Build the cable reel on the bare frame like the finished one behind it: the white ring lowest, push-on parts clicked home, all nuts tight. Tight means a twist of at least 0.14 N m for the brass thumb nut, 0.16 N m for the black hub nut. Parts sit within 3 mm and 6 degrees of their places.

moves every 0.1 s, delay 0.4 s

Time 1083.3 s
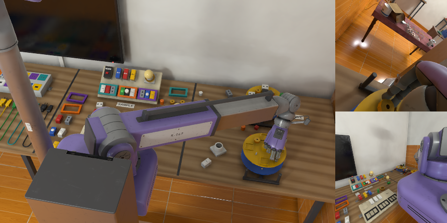C545 R607796481501600500454501411017t514530622i524562623m507562623r492528564l483531556e593740497

Rt503511497i499493499m499494498l501500501
Rt502507498i499496499m499496498l500500501
R499499500500499500500t501502500i500499500m500499500r500500499l500500501
R499499500500497500500t500500499i500501500m501500500r499500500l499500500
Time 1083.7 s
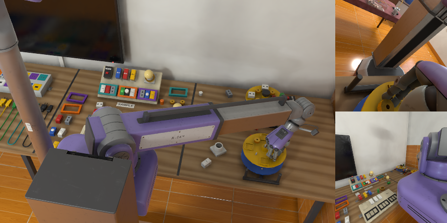C545 R607796481500600500418500443017t514530622i524562623m507562623r492528564l483531556e604740492

R499499500500496500500t500500499m501501500r499500500l500500499
R500499499500494500500t500500499i500501500r501500500
R500499499500491499500t500499500i500501500m500501500r501500500l501500500
R499499500500485499500t500497501i500503500m500503500
R499499500500468500500t501495501i500505500m500507500r499500504l500500505
R499499500500450500500t501497500r499501506l500500505
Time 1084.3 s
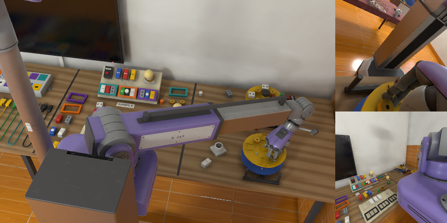C545 R607796481500600500420500440020t514529622i524564623m507563623r492528564l482531556e604740492

R499499500500439500500m499504500l500501510
R498499500500436499500i499502500r499502508l500501506
R499499500500435499500l500500506
R499499500500435499500r500502506l500500505
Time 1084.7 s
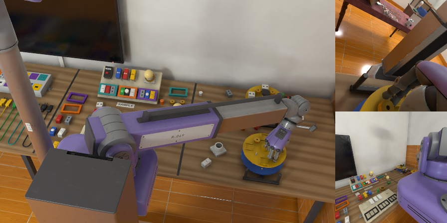C545 R607796481500600500434500425025t514526622i524566623m507566623r493528565l483531556e600740495

R499498500500435499500r500501503l500500504
R498499500500435499500
R498499500500435499500l500501502
R499499500501436499500
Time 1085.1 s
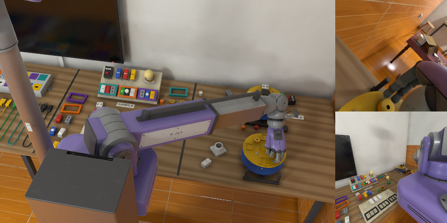C545 R607796481500600501510501401030t515525622i524570623m506570623r491530574l482531565e579740497

R499498500501441498500
R500498499501446498500l500501502
R500499499501449499500
R501499499501450499500l500501501
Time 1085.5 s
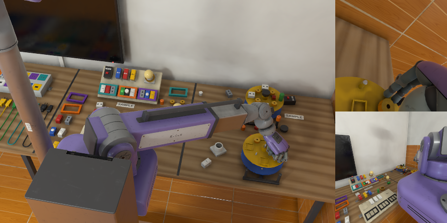C545 R607796481498600500582501442030t515525622i523570623m506570623r491531578l482531569e561739484

R500499499502450499500
R500499499502447500500
R501499500501442500500
R501498501501438500500
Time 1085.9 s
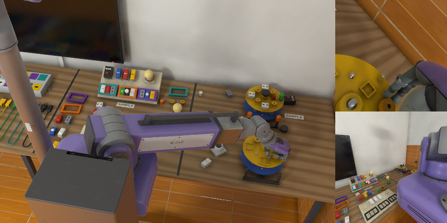C545 R607796481499600499600501504030t515525622i523570623m506570623r491531578l482532570e557738467

R501499501502436500500
R500498500502452501500
R500498500502475501500
hold
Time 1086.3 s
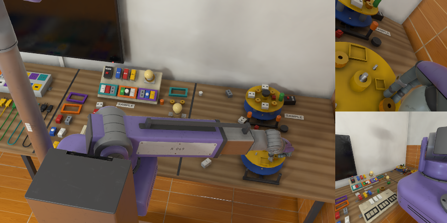C545 R606796481499600499575501566030t515525622i523570623m506570623r491531578l482532570e567739455

hold
hold
R500500500500502500500t500502500i500495500m500497500
R500500500500503500500t500504500i500493500m500494500
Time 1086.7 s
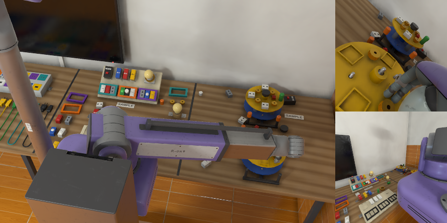C545 R607796481500600499514500599030t515525622i523570623m506570623r491531578l482532570e583739450

R500499500500503500500t500504500i500492499
R499499500500503500500t500504500i500493499m500494500
R499499500500503500500t500504500i500499500m500494500
R499499500500503500500t500499500m500494500
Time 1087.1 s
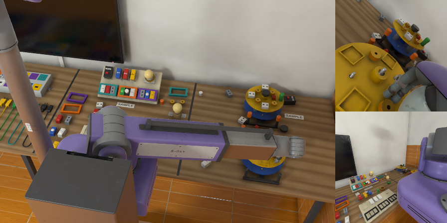C545 R607796481500600500513500599028t515526622i523568623m506569623r491531578l482532570e583739450

R500499500500505500500t500506498i499497499m500497498
R500500500500511500500t502517494i499490498m500492496r500499496l501499497
R499500500499529500500t503524491i498487497m500489494l502499496
R499499500499548500500r500499496
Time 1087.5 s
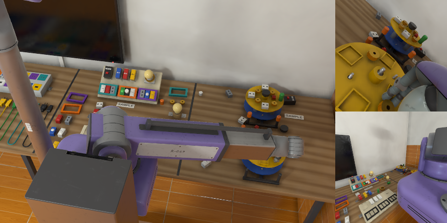C545 R607796481500600500517500599019t515529622i524563623m506563624r491531578l482532570e582739450

R499499500500558500500t503524491i498487497m499487495r500499496l502500496
R499499500500559499500t504528488i498486496m499485494r500499496l501499496
R499499500500556499500t505531485i497484495m499484492r500499496l501499496
R499499501500553499500r500499496l501499496
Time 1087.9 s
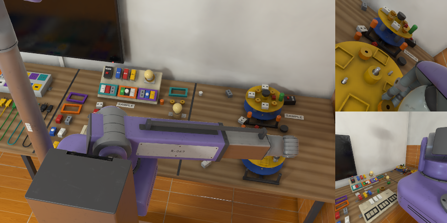C545 R607796481499600500540501591017t515530621i524561623m507562623r492531575l483531567e578739450

R499499501499551499500m498483492r500499496l501500496
R499499501499552499500r500499496
R499499501499553499500i497483495r500499496
R500499501499557500500r500500496l500501498
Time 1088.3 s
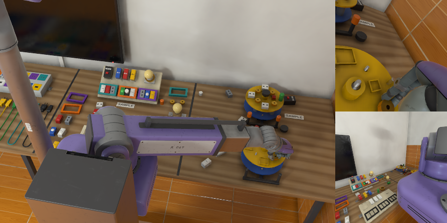C545 R607796481499600501592501539016t514531621i524561623m508562623r492529571l483530562e561738459

R500499501499562500500
R500500501499565500500
R500499501499566500500t506531485r500500497
R500499501499566501500
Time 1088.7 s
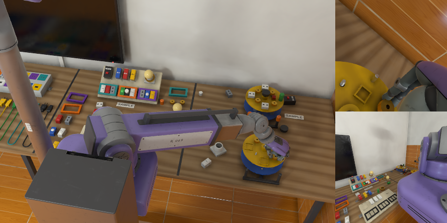C545 R607796481500600501596501473016t514531621i523562623m507562623r492528567l484530558e556738473

R500499501499565501500
R499499500499565502500
R499499500499565502500
R500499500500566502500
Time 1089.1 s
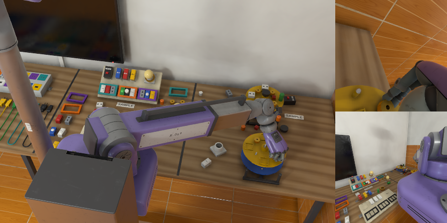C545 R607796481501600502543501410016t515530622i523561623m507561623r492529565l483531556e567739491

R500499500500564501500
R500498500500549502500
R500498500500525502500
Ri499486495m498483491
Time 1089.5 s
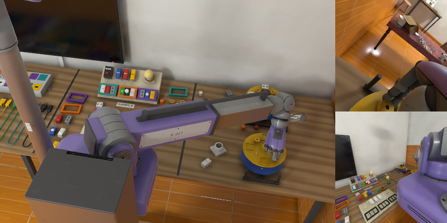C545 R607796481501600500461501408016t516530622i523561623m507560623r492528564l483531556e588740498

hold
hold
R499499501500499500500t504521492i498492498m498488495
R499499500500498500500t501505499i499498500m499497499r500500499
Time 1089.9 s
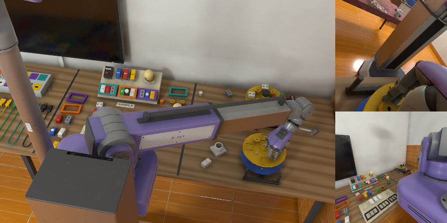C545 R607796481500600499419500441015t514530622i522559622m507562623r492528564l483531556e604740492

R499499500500496500500t500499500i499500500m501500500r500500499
R499499500500494500500i499500500m501500500r499500500
R499499501500491500500t500500499i499501500m500501500r499500500
R499499500500486500500t500500499i500501500m500501500r500500499
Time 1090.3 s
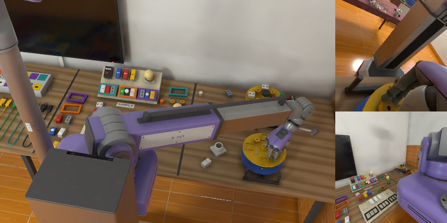C545 R607796481500600500420500440015t515531621i524560622m507563623r492528564l483531556e604740492

R499499500500469500500t499497500i500503500m500504500r500500499
R499500500500452499500t499494500i500508500m500507500r500500503l500500505
R499499501500440499500i500509499m499505499r500501506
R499499500500438500500t500498500i500506499l499500509
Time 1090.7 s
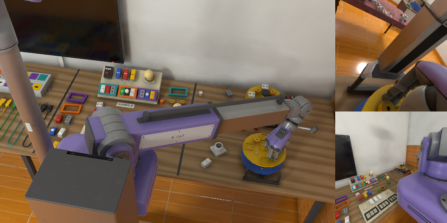C545 R607796481500600500426500433020t515528622i524562623m507564623r492528565l483531556e603740493

R499498500500437500500t501501500i500502500l500500505
R499499500500441499500r500501503l500501507
R499498500500460498500r499501503l500501506
R499499499499481499500r499501503l500501506
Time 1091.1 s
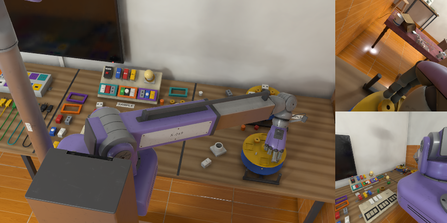C545 R607796481500600501478501402032t514523621i524569622m507570623r492529569l483531560e590740498

Rr499501503l500501502
Rr500501503l500501502
R499499500
R499499500501501499500t500502500i500498500m500498500
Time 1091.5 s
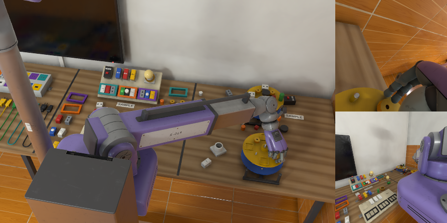C545 R607796481499600500540501408031t515524621i524570623m507570622r492530574l482531567e571739494

R499499500501502499500t500504500i500496500m500496500
R500499500500503500500
R500499500500504500500t500503500i500496500m500496500
R500500500500503500500t500503500i500496500m500496500
R499500500500503500500t500503501i500496500m500496501
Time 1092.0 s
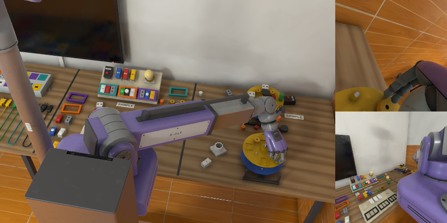C545 R607796481500600500543500410030t515525621i524570623m507570622r491532578l482532570e570739493

R499500500500504500500t500503500i500495499m500496500
R499499500500506500500t500498500i500501500m500495500
R500499500500519500500t501512496i499493499m499494497r500499498l501500499
R500500500500539500500t503526489i498486496m499488494r500499496l501499496
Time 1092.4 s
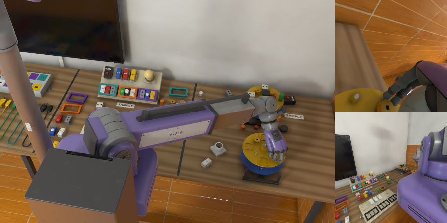C545 R607796481500600500539500408021t515529621i524565623m507564622r491532578l482532570e571739494

R500500500500556500500t504533485i497482495m499486493l502499496
R500499500500564501500t506534483i497482494m499484492r500499496l502499496
R500499500500565501500t510533484r500499496l502500496
R500499500500565501500t513532484m499483491r500499496l501499496
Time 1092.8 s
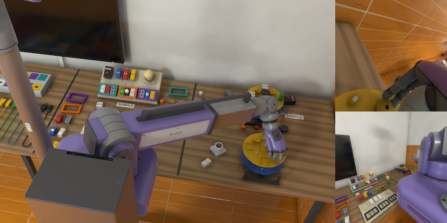C545 R607796481500600500529500404018t515529622i524564623m506561623r491531578l482532570e573739495

R500498499500553501500t516530484i495483494r500499496l501499496
R500498499500530501500t519529484r500499496l500499496
hold
Rt514530486i497481494m499484493r500499496l500500498
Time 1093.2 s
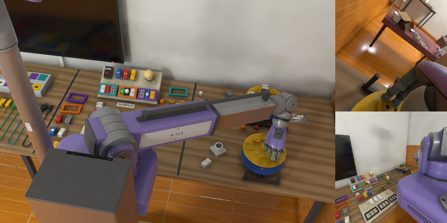C545 R607796481501600500455500411011t507534620i525561622m505560622r492530574l483531564e593740497

Rt511523489m500490496r500499496l500501498
Rm501491496
R502500498t511514494i497488496m502496498r500500501l500500502
Rt509497501i499501499m500509501r500500504l500501509
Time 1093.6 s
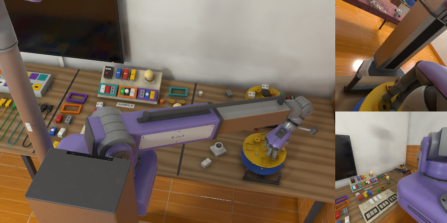C545 R606796482500600499419500441000t507542616i523561622m505553618r492529569l483530559e604740493

Rt508485504i500509501m500517503r499502509l499500508
Rt509482505i500510500m501516503
Rt510480505i499510500r500502505l500500505
Rt511481504i499504500r500502503l500502506
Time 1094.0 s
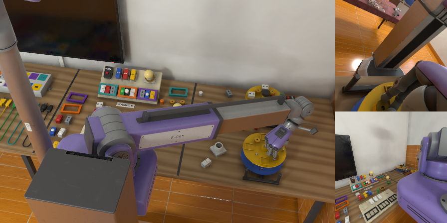C545 R606795482500600500419500441000t507542617i525559622m506552620r492528567l483531558e604740492

Rt510485503
Rt501498500r500501501l500501502
Rt497505500i500499500l500501501
Rt495507499l500500501
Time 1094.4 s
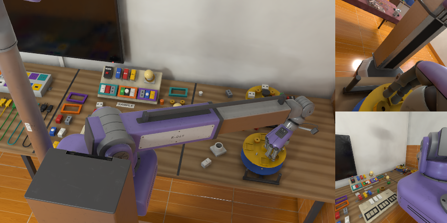C545 R606795481500600500419500441023t511531620i524570623m507569623r491530576l482531566e604740492

hold
R499492501500497500500
R498481502500491500500
R494473507500484500500
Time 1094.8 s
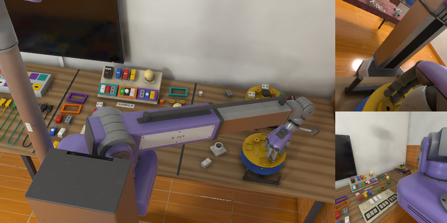C545 R607796481500600500419500441035t518520622i524571623m507570623r491532578l482532570e604740492

R488472515500476500500
R483479522500469500500
R481488525500462500500
R481496526500458500500
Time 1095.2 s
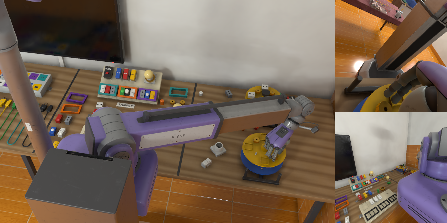C545 R607794481500600500420500439030t515525622i524570623m507570623r492532578l482532570e603738493

R480499527500456500500
R480501527500457500500
R481503526500457499500
R484510522500462499500
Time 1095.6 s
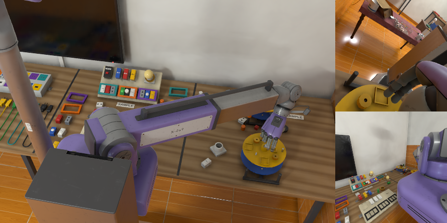C545 R603785487500600500445500417030t515525622i524570623m507570623r492532578l482532570e590731503

R488518515500473500500
R493522509501485500500
R497518504501494500500
R499513501
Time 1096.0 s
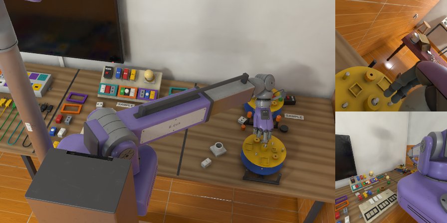C545 R595785499500600500506500400030t515525622i524570623m507570623r492532578l482532570e569731513

R500510499
R500507499
R499504499
hold
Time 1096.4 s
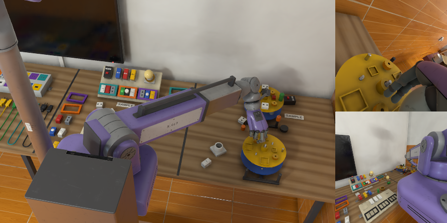C545 R592793503500600500532500405030t515525622i524570623m507570623r492532578l482532570e560737514

hold
hold
Rm500499500
R500499500t500504500i500496500m500495500
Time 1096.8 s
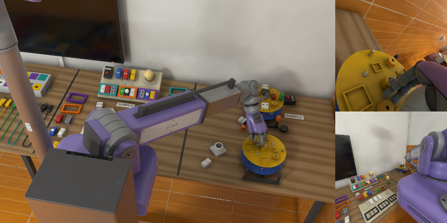C545 R592796503500600500532500405030t515525622i524570623m507570623r492532578l482532570e560739514

hold
Rt500504500i500496500m500495500
Rt500504500i500496500m500495500
Rt500504500i500496500m500495500
Rt500499500i500496500m499500500
Ri500495500
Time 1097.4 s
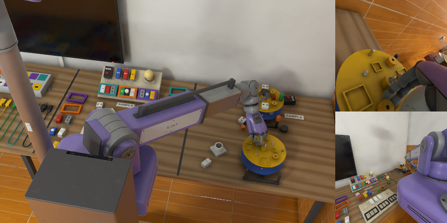C545 R592796503500600500532500405023t515528622i524567623m507565623r492532578l482532570e560739514

Rt500502499i500499500m500498499
Rt502518495i498493499m500490497r500499498l501500498
Rt503529489i497487497m499485494r500499496l502499496
Rt503528488i498486496m499485493
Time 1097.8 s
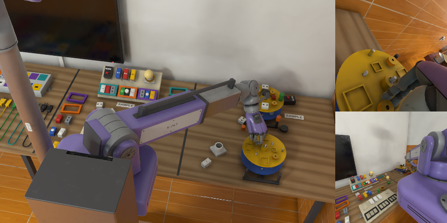C545 R592796503500600500532500405020t515528622i524563623m506564623r492532578l482532570e560739514

Rt503528488i498485496m499484493r500499496l502499496
Rr500499496l501499496
Rr500499496l501499496
Rt503530487m500484493r500499496l501499496
Rt503528487i498487496m500485493r500499496l501500497
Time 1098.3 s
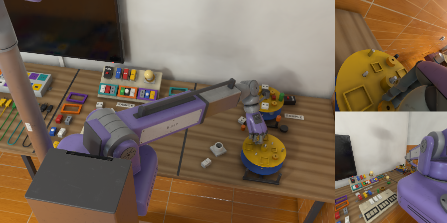C545 R592796503500600500532500405016t515531622i524561623m506562623r492531575l483531567e560739514

R499499500500501500500r500499496l501500497
R500499500500503500500r500499496
R500499500500506500500t502528488r500499496l500501498
R500499500500508500500
R499499500500512500500r500500496l500501499
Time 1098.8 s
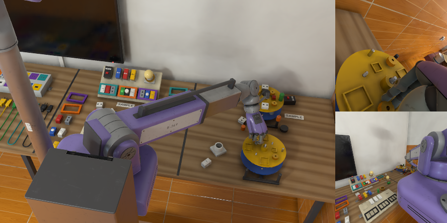C545 R592796503500600500532500405015t515531622i524560622m505561623r492529570l484530561e560739514

R499499500500516500500
R499499500500519500500
R500499500500521500500t505528487m500484492r500501497
R500499499500521500500t507529487m500483492
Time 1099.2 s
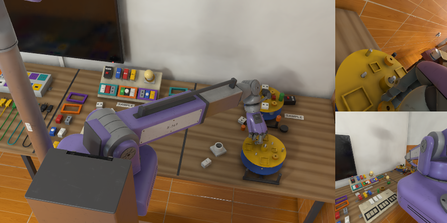C545 R592796503500600500525500403015t514531622i524560622m505562623r492528567l484531558e562739515

R499499499500521500500i496487496
R499499499500520500500t510531485i496486495m500482491
R499499500500519500500t512534482i496484494m501480490
R498499500500519500500t514537480i496483494m501479489
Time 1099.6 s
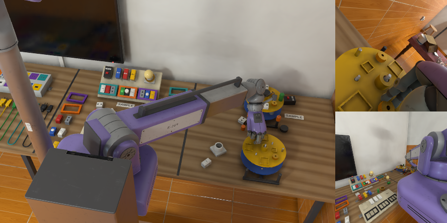C545 R592796503500600500502500400014t511532621i525559622m505562623r492529565l483531557e568740517

R498499500500519501500m503479489
R498499499500518501500t515535481i496482493
R498499499501516500500
R499499499501511500500t516536480i494481493
